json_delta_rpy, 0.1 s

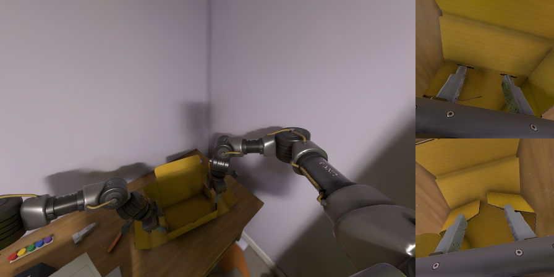R 539 -159 918, -2 13 -99, -99 -16 0, 61. L 491 97 877, 6 -34 -94, 99 17 0, 58. Base. Camera 151 -22 1547, 79 -22 -57, -26 -97 0

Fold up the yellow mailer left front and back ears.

{"right": {"grip": 0.57}, "left": {"position": {"x": 1.1, "y": 14.8, "z": 1.5}, "grip": 0.57}}
